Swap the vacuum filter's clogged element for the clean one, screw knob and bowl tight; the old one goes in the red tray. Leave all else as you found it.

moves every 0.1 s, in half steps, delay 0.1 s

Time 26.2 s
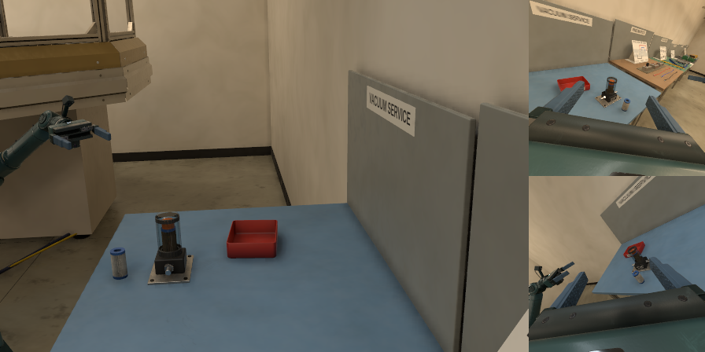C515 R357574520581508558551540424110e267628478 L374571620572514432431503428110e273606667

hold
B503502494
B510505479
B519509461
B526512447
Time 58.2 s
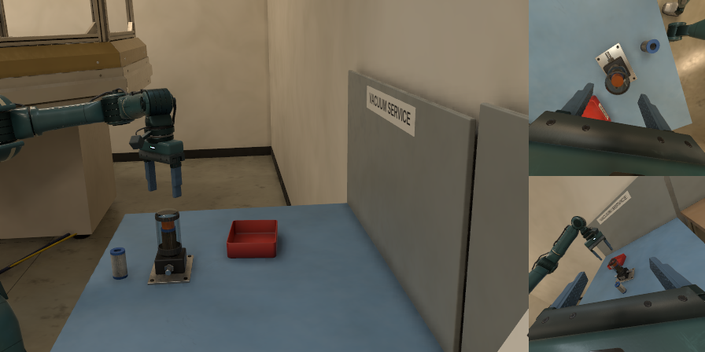C515 R362574503591508541535540415110e265628479 L434595566500600500423500564080e394551629

L501552506
L500552503
L499554502
L499552502
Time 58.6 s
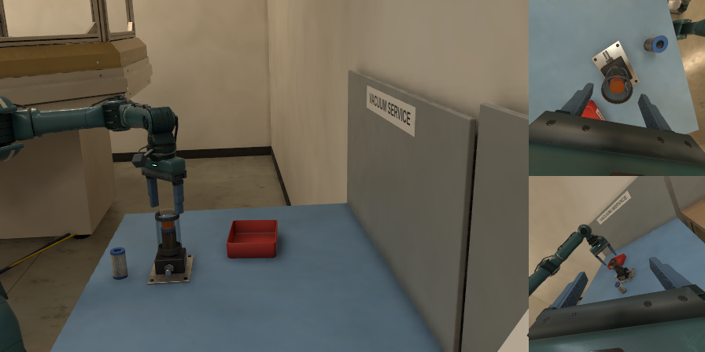C515 R362574503591508541535540415110e265628479 L434608567500600500423500564080e394555630

L500542500
L503530500
L502518501
L500506500e501496498
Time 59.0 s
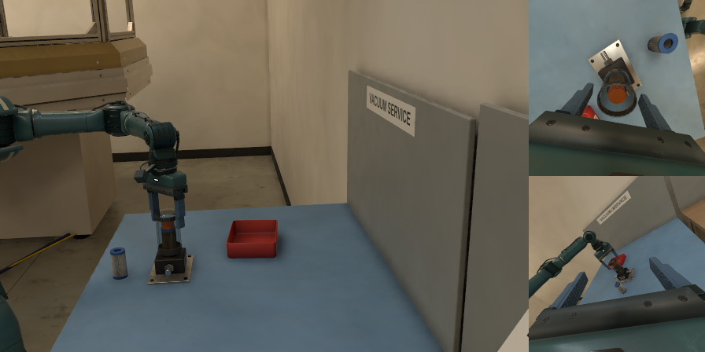C515 R362574503591508541535540415110e265628479 L434613567500600500423500564080e394558630

Le501494498
L500498500500500500468
L500500500
hold
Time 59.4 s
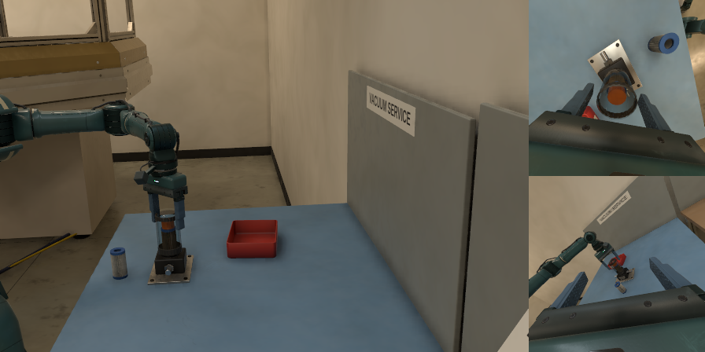C515 R362574503591508541535540415110e265628479 L434613567500600500423500564065e394557630

R500500500
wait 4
L500496500
L500492500
hold
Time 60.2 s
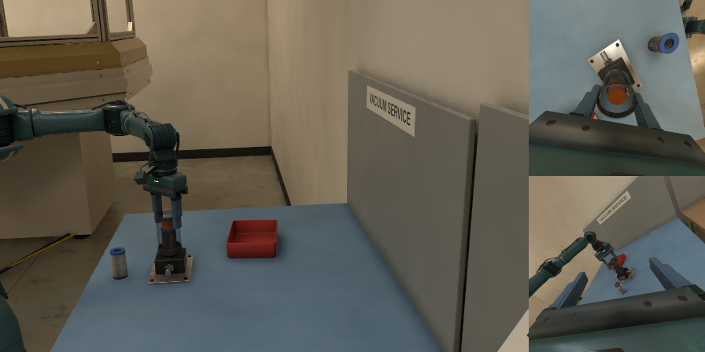C515 R362574503591508541535540415110e265628479 L434613567500600500423500564057e394557630

hold
L500494500500466500500
L500500500500432500500
L500506500500416500500
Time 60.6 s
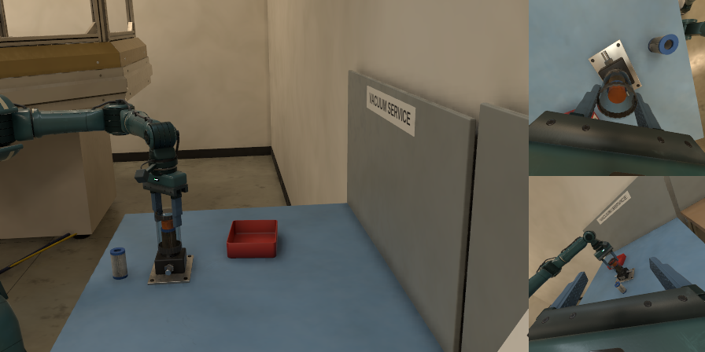C515 R362574503591508541535540415110e265628479 L434613567500600500410500544057e394557630

L500500500500416500500e502494501
L500496500501414498500
L500496500501420498500
L498498499500450500500
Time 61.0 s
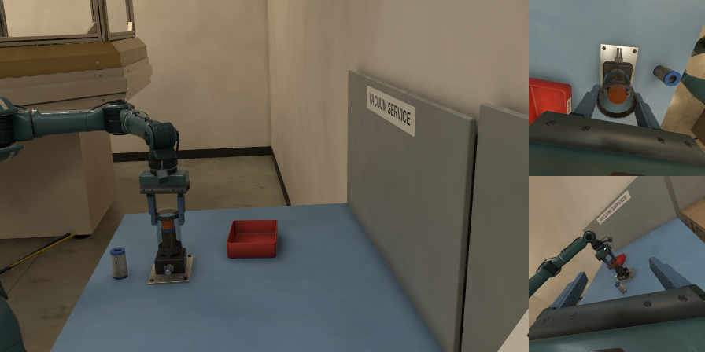C515 R362574503591508541535540415110e266628479 L434612567500600500400500492057e394557630

hold
hold
L502500501500500500500
L502496501
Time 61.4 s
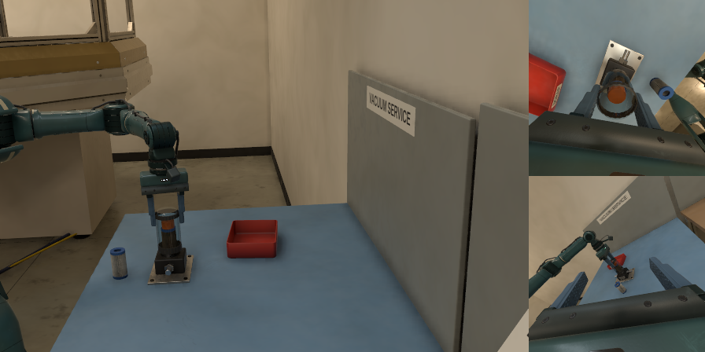C515 R362574503591508541535540415110e266628479 L434612567500600500403500477057e394557630

L500482500
L498466499500504500500
L498450499500522500500
L500440500500542500500
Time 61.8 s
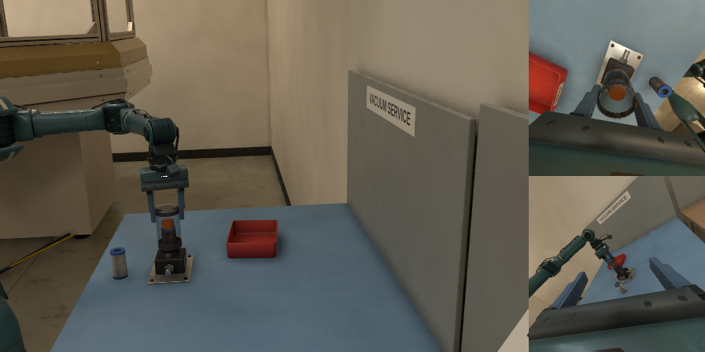C515 R362574503591508541535540415110e266628479 L434606567500600500401500483057e394555630

L500428500500560500500
L500420500500572500500
L499422494500576500500e503466485
L498432486500574500500e504468481
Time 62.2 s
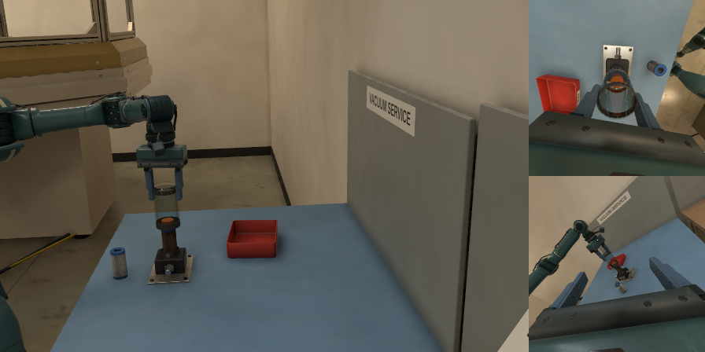C515 R362574503591508541535540415110e265628479 L434591566500600500405500531057e394550629

L498454472500574500500e508476469
L497476456500576500500
L494496439500580500500
L492510428500582500500
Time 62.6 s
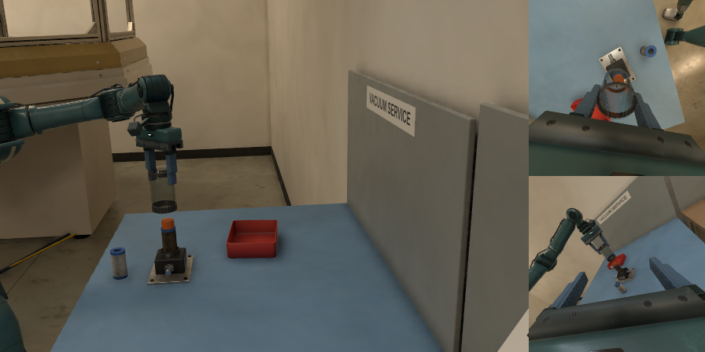C515 R362574503591508541535540415110e265628479 L434584560500600500430500571057e396546621

L493524421500586500500
L494534422500586500500
L495542432500586500500e505510445
L495548442500586500500e501514457
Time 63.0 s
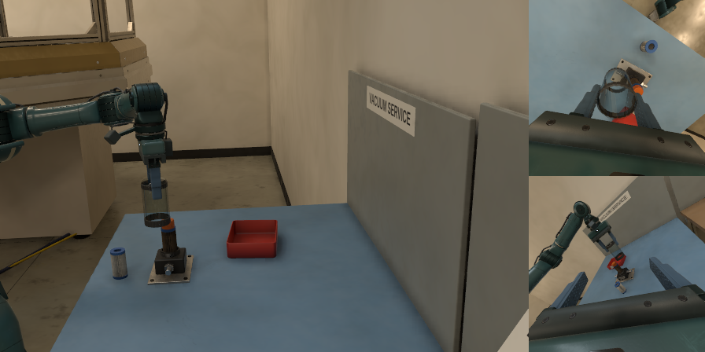C515 R362574503591508541535540415110e265628479 L432590544500600501484499599057e398549608

L495558452498586499500e504520461
L497570459498586499500
L499578470500586500500
L498582479500586500500
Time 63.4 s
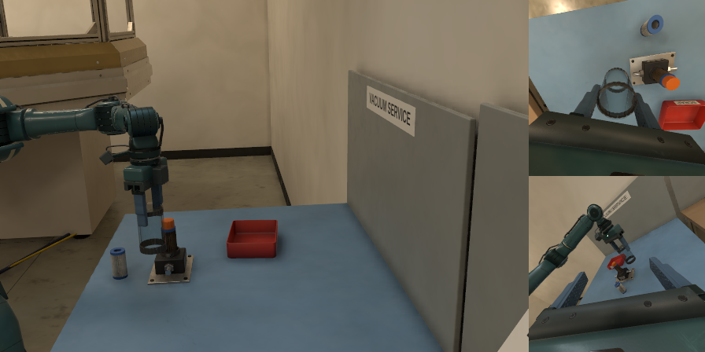C515 R362574503591508541535540415110e265628479 L432603534500600500545500589057e398555600

L499582487500582500500
L499578492500574500500
L500564497500560500500e498524496
L500548500498542499500e499516502
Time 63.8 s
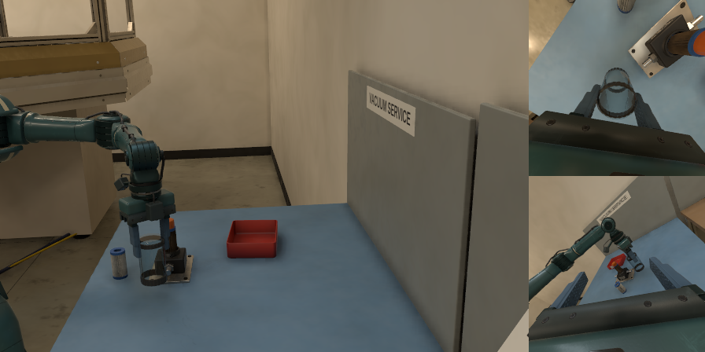C515 R362574503591508541535540415110e265628479 L431621531500600501588500547057e398562598

L499534502498522499500e500514500
L499526502500508500500e500514497
L500514500e500504497
hold
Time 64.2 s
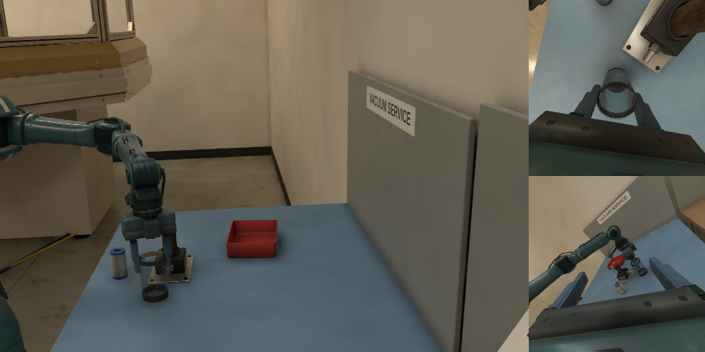C515 R362574503591508541535540415110e265628479 L431626531500600500592500538057e398564598

hold
hold
L500500500
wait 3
L500500500500500500510
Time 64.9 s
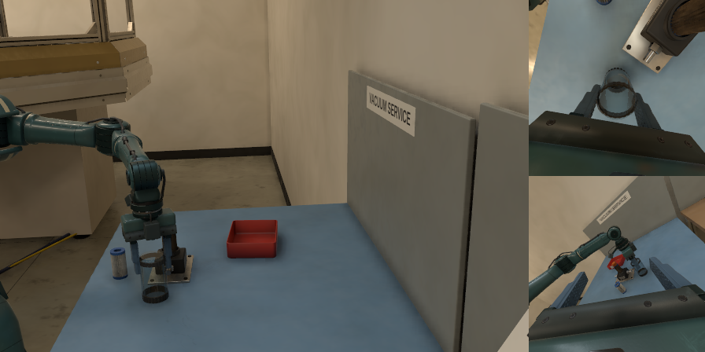C515 R362574503591508541535540415110e265628479 L431626531500600500592499538057e398564598

L500500500500500500508
hold
hold
L500496500500506500511
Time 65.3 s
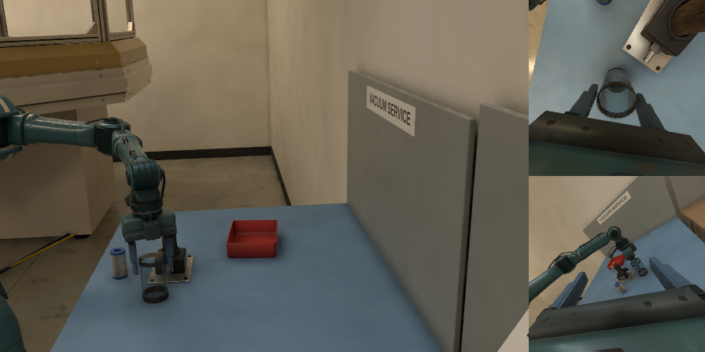C515 R362574503591508541535540415110e265628479 L431626531500600500592499538066e398564598

L500484500500520500500
L500466500500540500500
L500446500499562502500
L500434503499578502500
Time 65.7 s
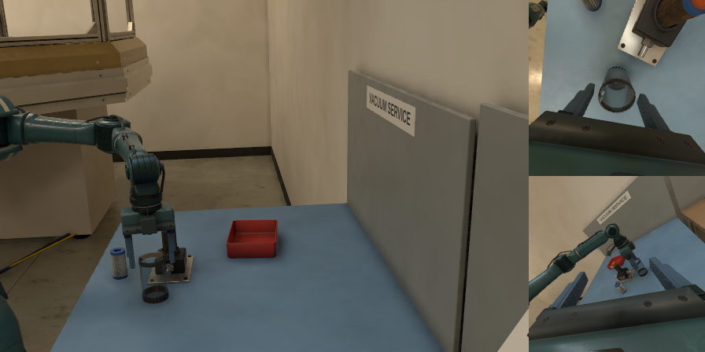C515 R362574503591508541535540415110e265628479 L431620531500600500599500512076e398561599

L500428510500586500500
L502434521500588500474e503466520
L504448532500588500500e501470530
L505462545500586500500e501482540
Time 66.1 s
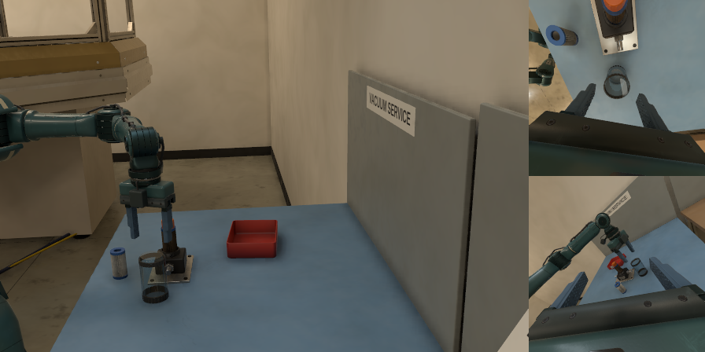C515 R362574503591508541535540415110e265628479 L432606536500600500588500452064e398555603

L506472553500586500500e499488546
Re501500498 L506476561500588500500e496490554
L505482565500590500500e494496560
L505486568500590500500e491494560
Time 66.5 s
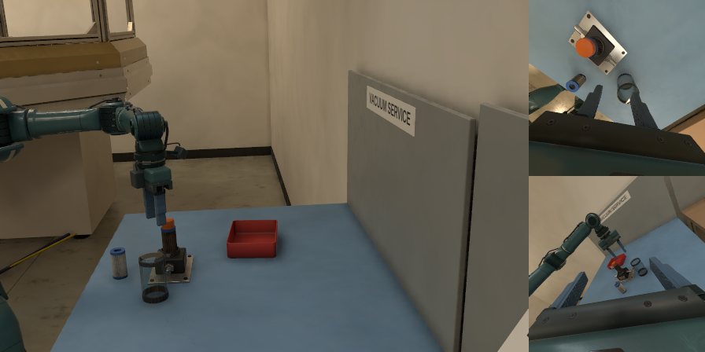C515 R362574503591508541535540415110e265628479 L433601550501600500534500406050e398553614

L505494562502590501500
L504498552502588501500
L504500542500582500500
L504508542500576500500
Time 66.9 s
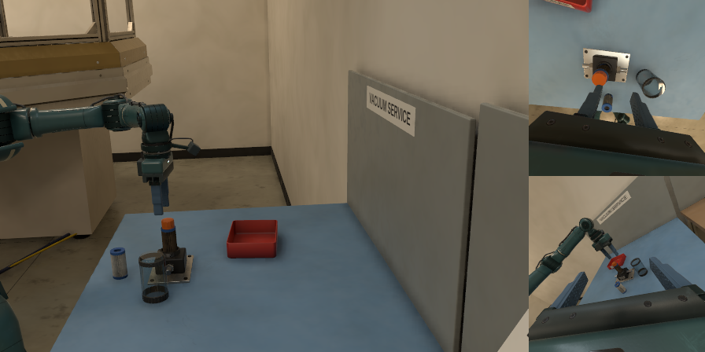C515 R362574503591508541535540415110e265628479 L434600559500600500480500402050e396553624

L505520541500570500500
L504532535500564500500
L501540523500560500500e495512521
L500544510500552500500e497508510
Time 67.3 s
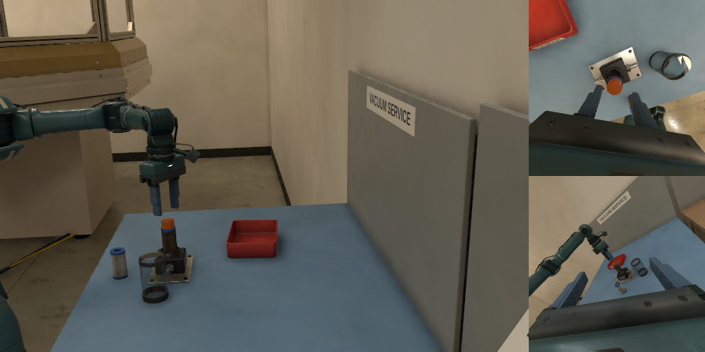C515 R362574503591508541535540415110e265628479 L434606566500600500437500422050e394556630

L500540503500530500500
L502528501500510500469
L500514500
hold
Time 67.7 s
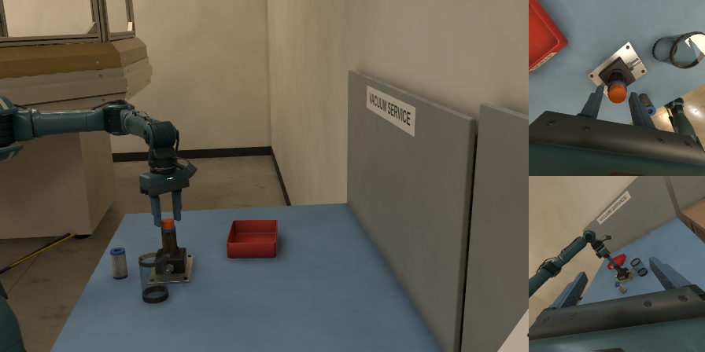C515 R362574503591508541535540415110e265628479 L434613567500600500427500431036e394557630

hold
hold
hold
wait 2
L500500500500454500500
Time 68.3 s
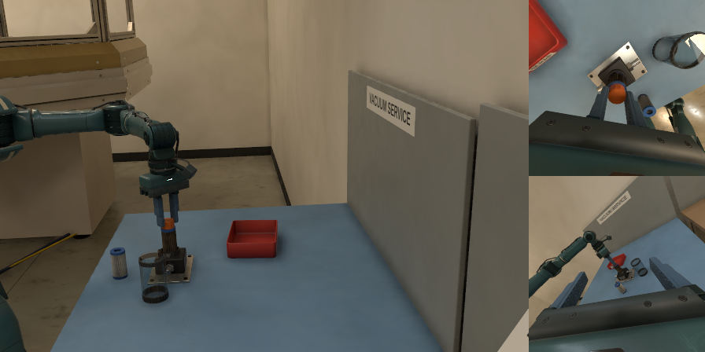C515 R362574503591508541535540415110e265628479 L434613567500600500427500431029e394557630

L500500500500408500500
L500500500500386500500
L500500500500386500500e501498498
L500500500500386500500
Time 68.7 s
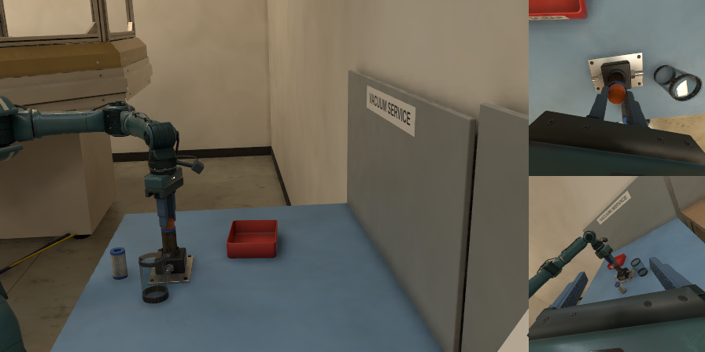C515 R362574503591508541535540415110e265628479 L434613567500600500491500400029e394558630

L500500500500388500500
L500500500500386500500
L500500500500384500500e501498498
L500500500500384500500
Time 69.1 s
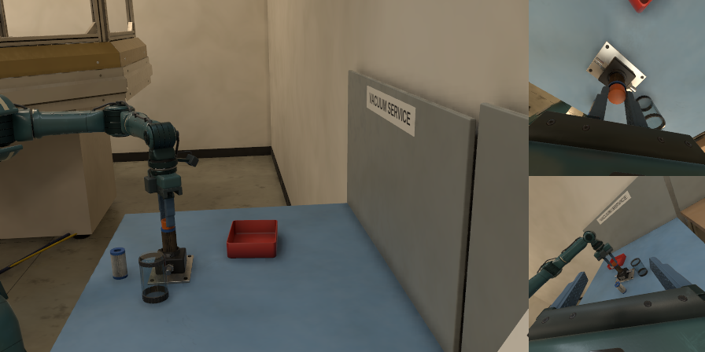C515 R362574503591508541535540415110e265628479 L434612567500600500567500426029e394558630

L500500500500386500500
L500500500500386500500e502500497
L500498500500386500500
L500498500502386501500
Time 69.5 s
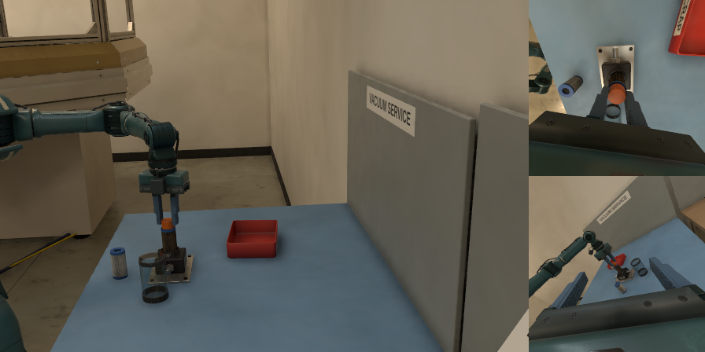C515 R362574503591508541535540415110e265628479 L434612567500600500600500498029e394558630

L500498500502386501500e500494500
L500498500500386500500
L500498500500386500500
L500498500500386500500
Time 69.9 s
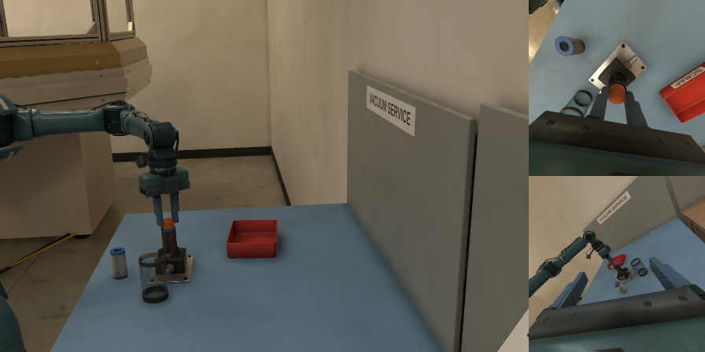C515 R362574503591508541535540415110e265628479 L434612567500600500569500572029e394558630

L500498500500386500500
L500498500500386500500e501500498
L500498500500386500500
L500498500500384500500
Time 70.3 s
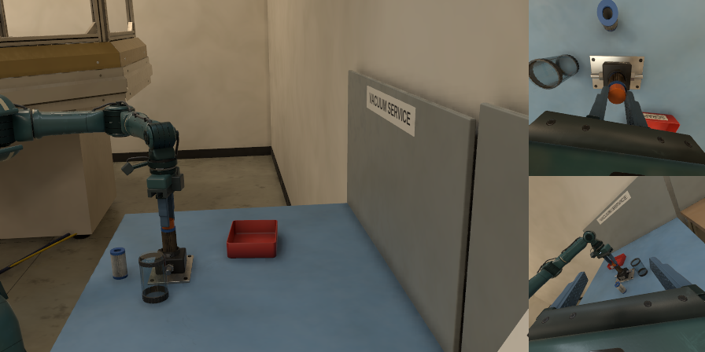C515 R362574503591508541535540415110e265628479 L434612567500600500495500600029e394558630

L500498500500386500500e501498498
L500498500500386500500
L500498500500386500500
L500498500500386500500e501500498
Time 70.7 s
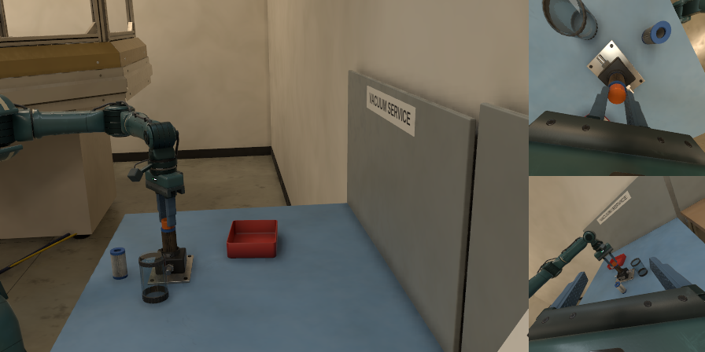C515 R362574503591508541535540415110e265628479 L434612567500600500423500564029e394559630

L500498500500386500500
L500498500500384500500
L500498500500392500510e501498498
L500498500500432500500
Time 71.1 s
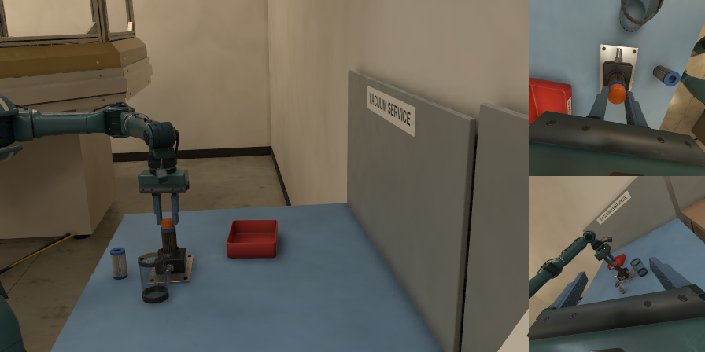C515 R362574503591508541535540415110e265628479 L434612566500600500401500488033e394559630

L500500500502482501500
L499502502502542501500
L500502500500588500500
L500500500500610500500e500498500
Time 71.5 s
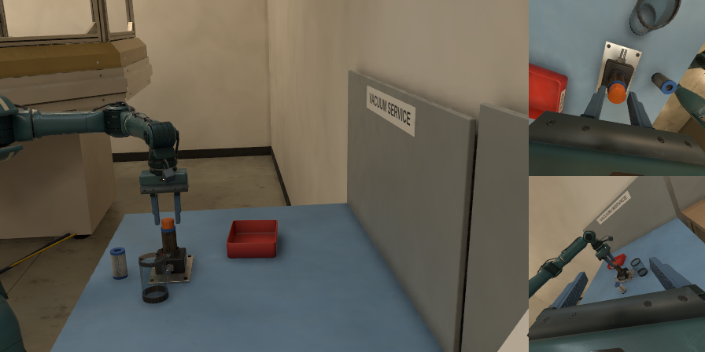C515 R362574503591508541535540415110e265628479 L434612567500600500402500518039e394559630

L500500500500616500500
L500500500500616500500
L500500500500618500500e501498498
L500500500500618500500
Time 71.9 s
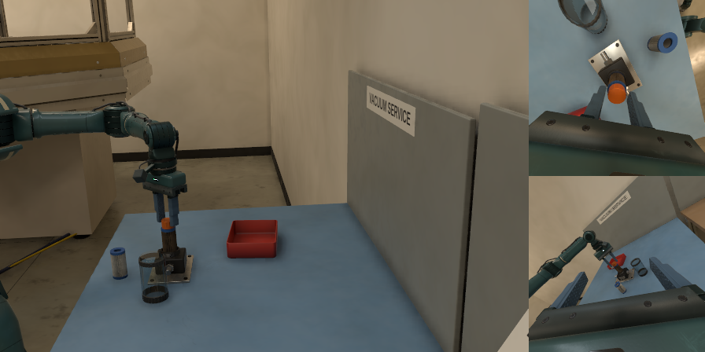C515 R362574503591508541535540415110e264627480 L434612567501600500448500586039e394558630

L500500500499616502500
L500500500499614502500
L500500500500616500500e501496498
Re507504497 L500500500501616498500
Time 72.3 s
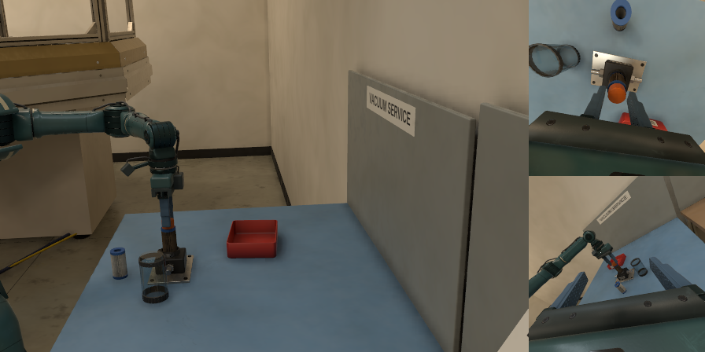C515 R362574503591508541535540415110e264627480 L434612566500600500518500598039e394558630

L500500500500616500500e501496498
L500500500500616500500
L500498500500616500500
L499502502500616500500
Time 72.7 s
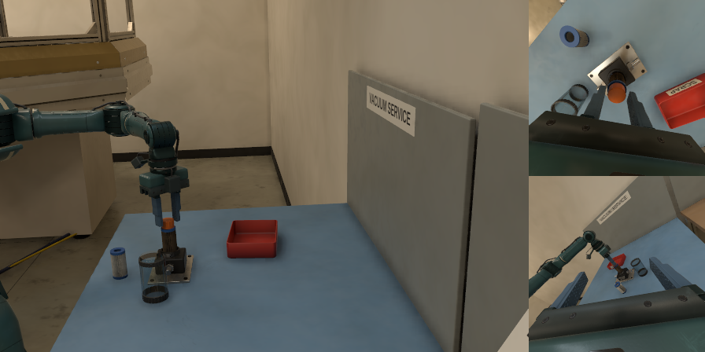C515 R362574503591508541535540415110e265628479 L434612566500600500585500552039e394558630

L500500500500616500500e501496498
L500500500500616500500
L500498500500616500500
L500502500500616500500
